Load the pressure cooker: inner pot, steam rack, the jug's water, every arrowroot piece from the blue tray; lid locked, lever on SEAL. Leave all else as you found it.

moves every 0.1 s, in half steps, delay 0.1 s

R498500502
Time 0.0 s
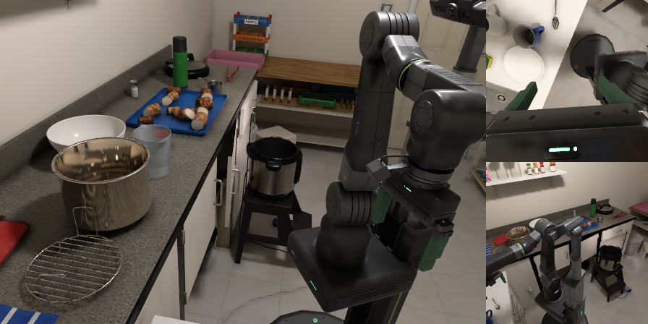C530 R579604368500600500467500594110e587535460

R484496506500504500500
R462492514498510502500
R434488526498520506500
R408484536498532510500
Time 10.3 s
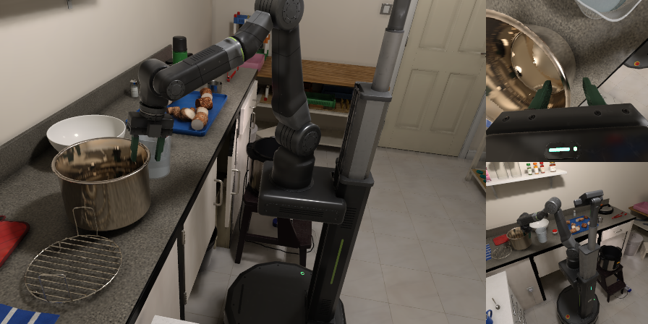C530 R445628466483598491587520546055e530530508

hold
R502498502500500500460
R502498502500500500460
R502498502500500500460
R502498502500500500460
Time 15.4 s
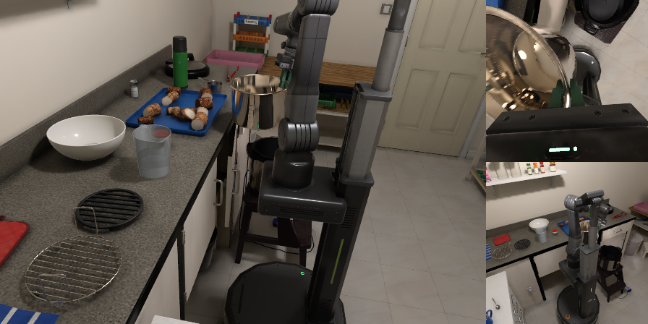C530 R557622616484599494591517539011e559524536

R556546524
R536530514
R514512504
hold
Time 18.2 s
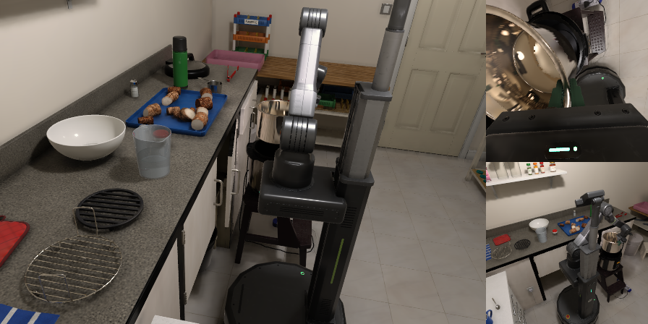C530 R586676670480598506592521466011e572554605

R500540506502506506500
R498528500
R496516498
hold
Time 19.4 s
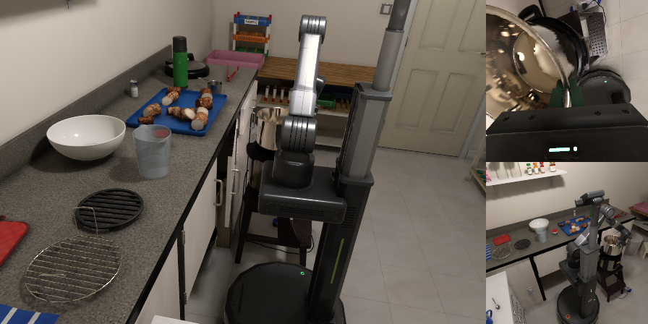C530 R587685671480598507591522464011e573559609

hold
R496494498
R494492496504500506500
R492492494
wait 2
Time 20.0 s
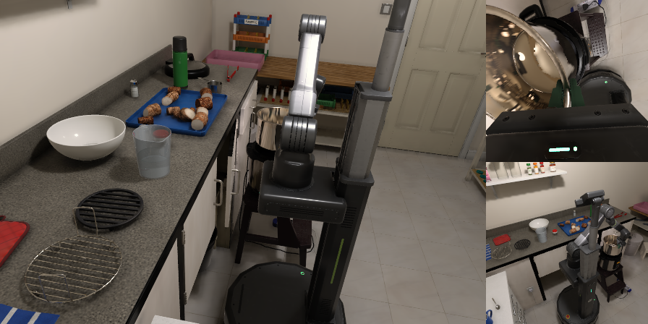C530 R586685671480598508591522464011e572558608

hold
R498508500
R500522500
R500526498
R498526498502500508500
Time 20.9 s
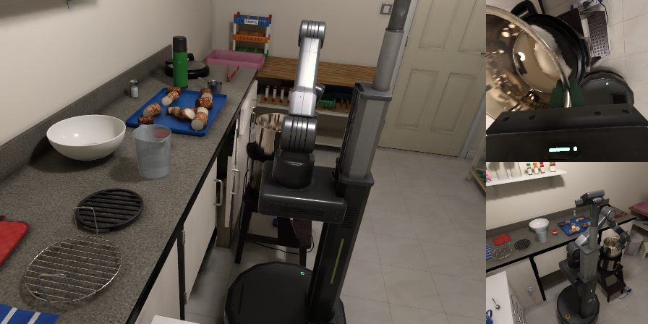C530 R586697671479597508590523464011e574566615

R498552498
R498554498
R498552498
R498548498
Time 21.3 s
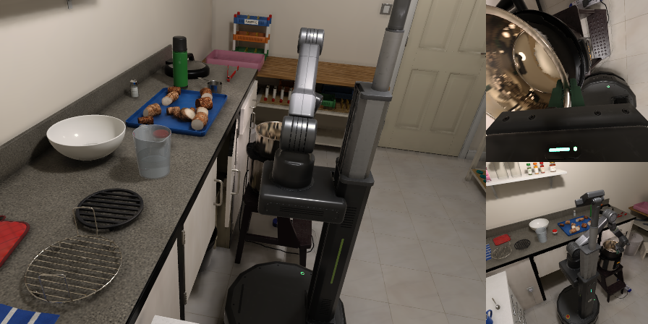C530 R586710671479597508590523464011e575575621

R498538498
R498528498
R498520498
R498514498
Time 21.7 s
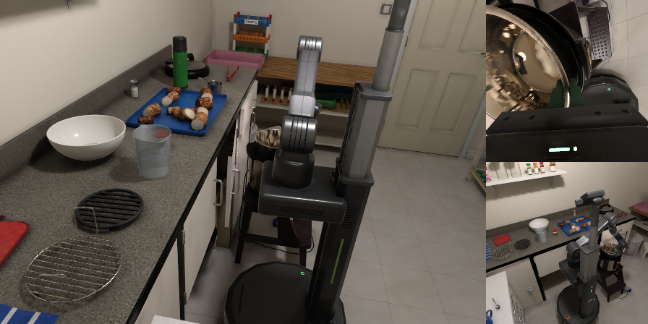C530 R586719671479597508590523464011e576582625

R498504498
hold
hold
R498494498502500500508
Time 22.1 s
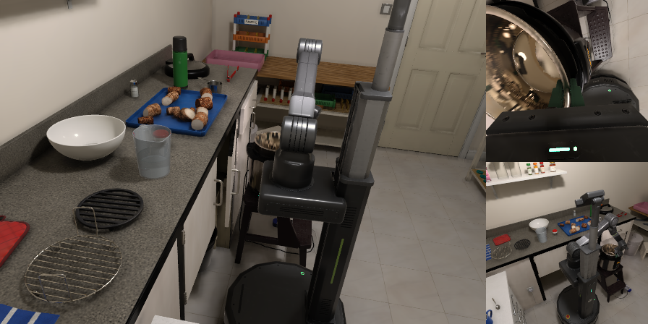C530 R586721671479597508590523464011e576583625

R500496498500500496500
R502496498496500492500
R506496496494500488500
R506498494494500486500
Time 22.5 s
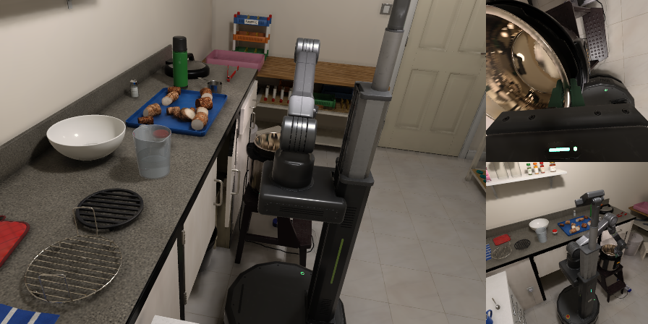C530 R586722671486599505592515463011e573583626

R506498494494500484500
R506498496494500486500
R506496496496500488500
hold
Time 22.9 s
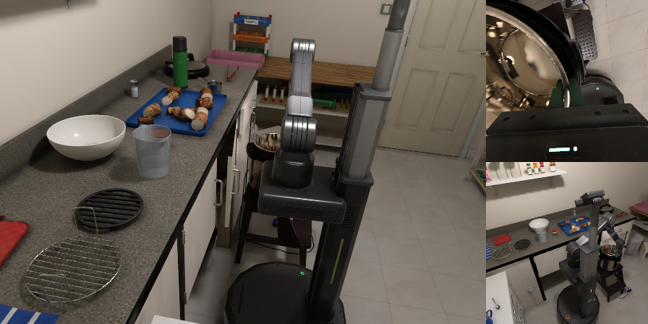C530 R587722671496600502593504462011e569583627

hold
hold
R504500496496500494519
hold
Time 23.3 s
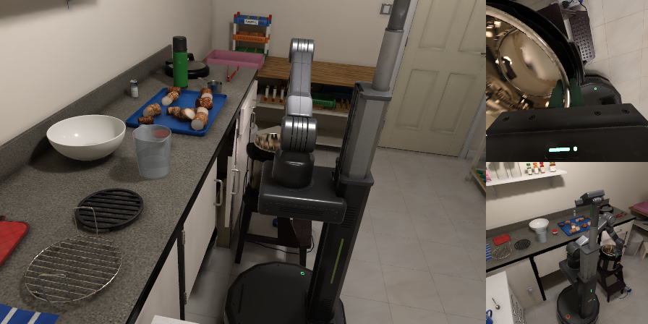C530 R587722671499600500593501462011e568584627

hold
hold
hold
R498500498
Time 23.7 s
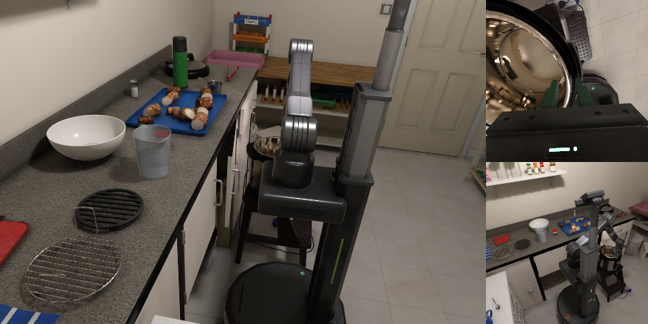C530 R588722670500600500593500462030e568584627

hold
hold
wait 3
R500500496
R502500496
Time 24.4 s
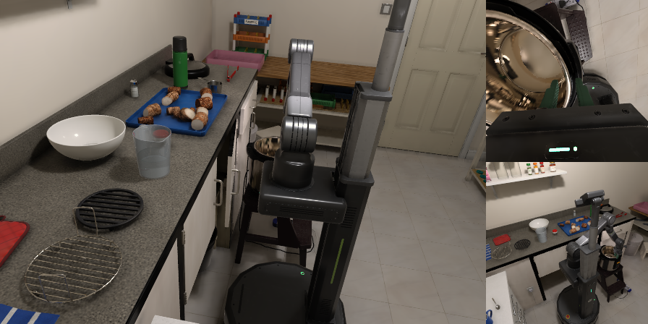C530 R588723670500600500593500462030e568584627

hold
hold
R498498498
R498494498
R498472498
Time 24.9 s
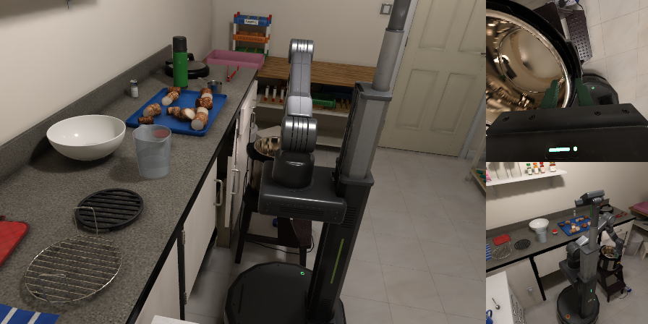C530 R588722670500600500593500462030e568584627

R498448498500498500492
R494432494
R484426486502496500500
R460426464502494500500
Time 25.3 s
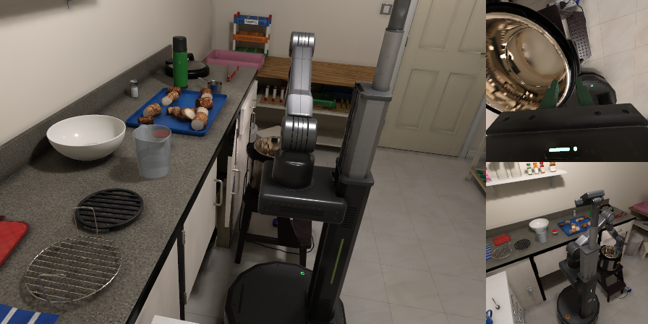C530 R586709669500600500593501464022e566573621

R438426444500492500500
R424430434500490500500
R420434430500490500500
R416440426500488502500
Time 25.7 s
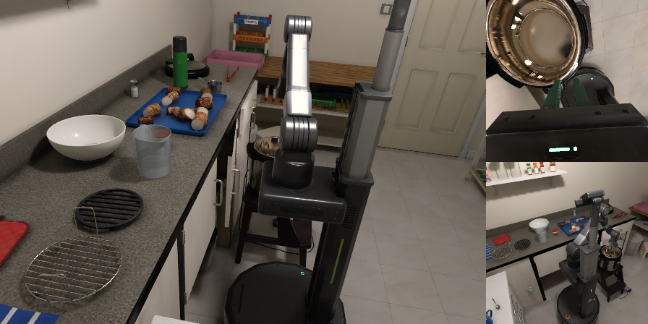C530 R571693655500600501596501471022e556556608

R414444422500486502500
R414448422500486502500
R414448422500486502500
R414450422500486502500
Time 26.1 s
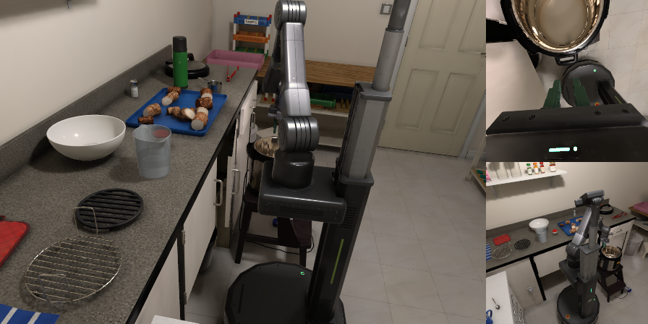C530 R552681638498600502598502481022e546543591

R412450422500484502500
R412452422500484502500
R412452422500484502500
R412452422500482502500
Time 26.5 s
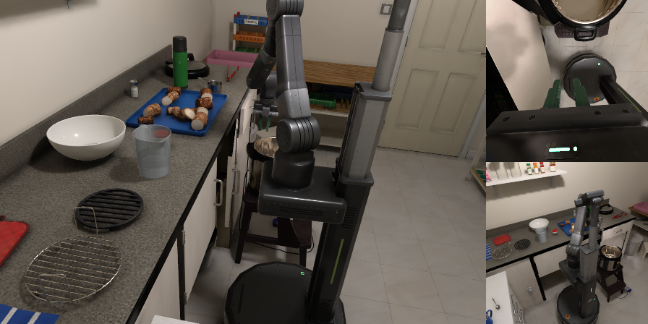C530 R533671621497600502600503493022e540533571

R412452420500482502500
R414452420500482504500
R414450420500480504500
R414452418500480504500
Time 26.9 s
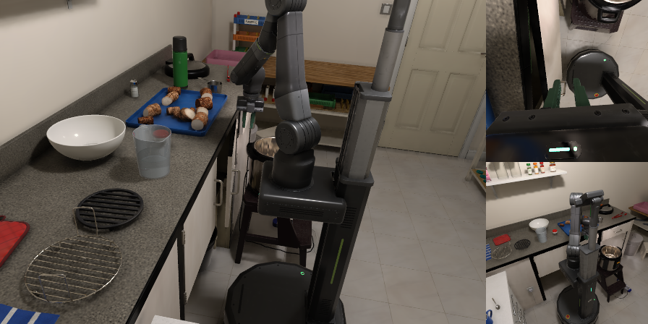C530 R514660603496600503600504508022e540527552

R414452418500480504500
R416452416500480504500
R418450414500478502500
R424450408500478502500
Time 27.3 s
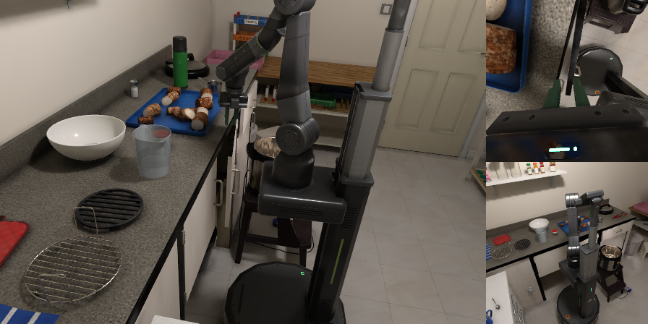C530 R496650585494600503597505523022e546525538

R432450404500478504500
R440448400498476504500
R443446396498476504500
R445446394498478504500
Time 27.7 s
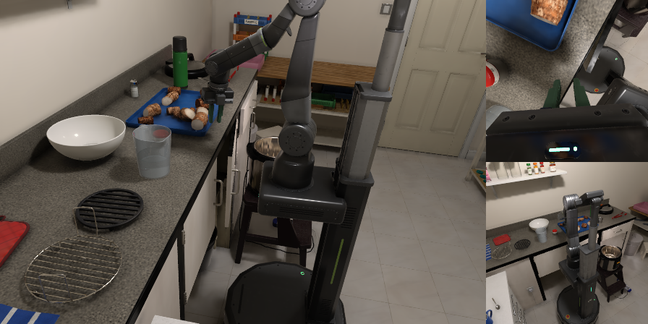C530 R482638563491600502591507540022e554524531

R449448394498478504500
R451448392498476504500
R451448392498476502500
R451450390498476502500
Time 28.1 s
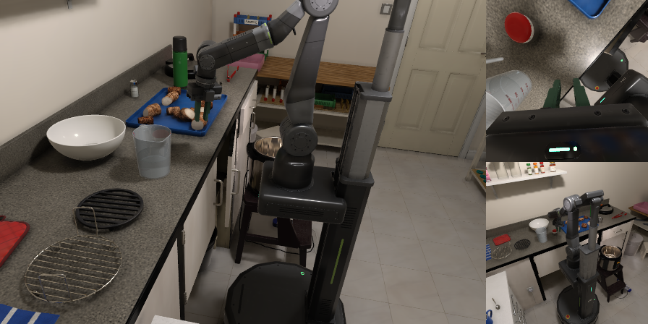C530 R472627539489599500583509555022e559524530

R449454388498476504500
R449458388498476504500
R451466386498476502500
R449478382498476502500
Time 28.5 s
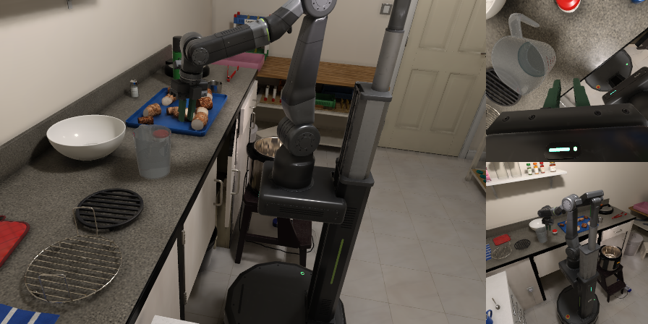C530 R462618514487599498571510570022e554524528

R449486380498476504500
R449492380498478504500
R449498382496478502500
R447504382496478502500
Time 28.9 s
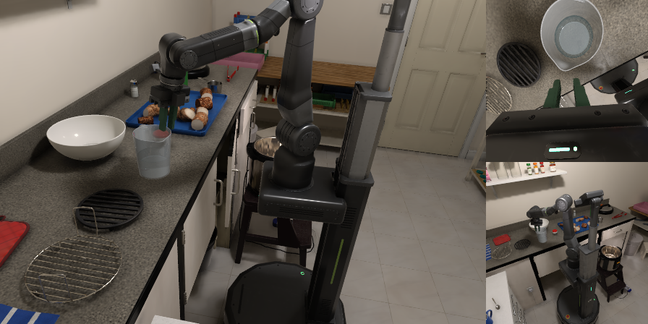C530 R452616488486599495558512581022e541526520

R447508380498478502500
R449510380498478502500
R449512382498478502500
R449514382496480502500
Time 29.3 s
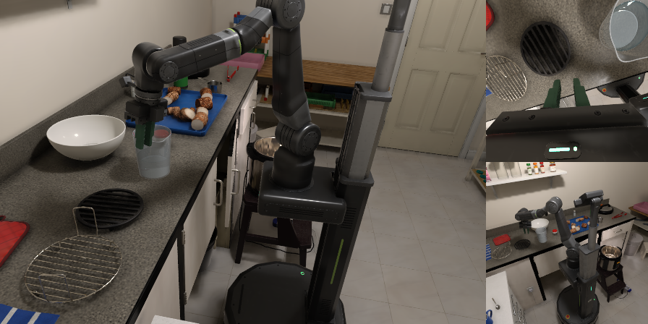C530 R441618462486599492543513589022e528531506

R449516382496482502500
R449518384498482504500
R451520386498482504500
R451522386498484502500
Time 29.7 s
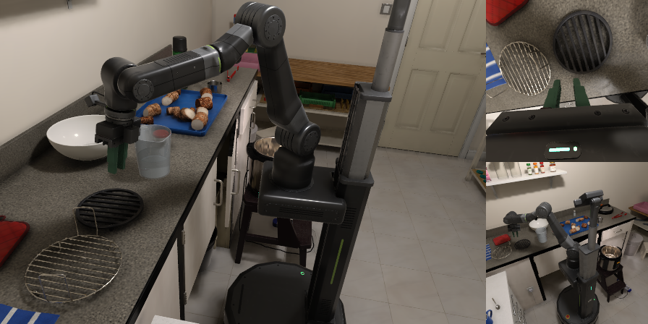C530 R431623436486598489530515594022e515542490

R451526388496486502500
R451534390496486502500
R456542398498488502500
R464550420498490502500
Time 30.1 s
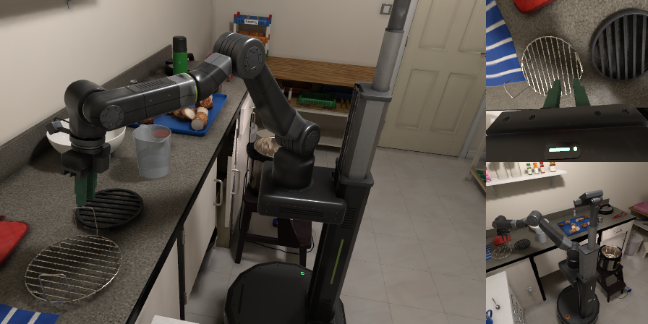C530 R420630411487598487521516597022e503560473

R474554444498492502500
R484548472
R492540490
R498520498
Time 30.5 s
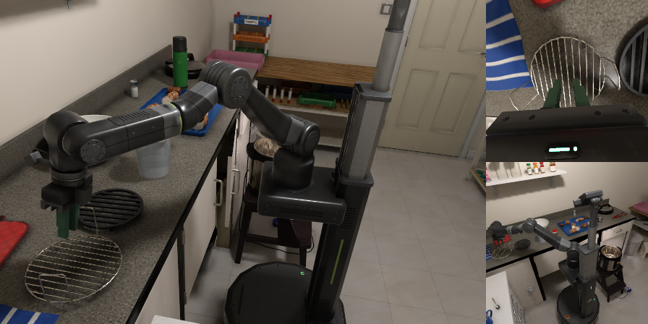C530 R416641403487598486517516597022e498570466

R502506502
hold
hold
hold
hold
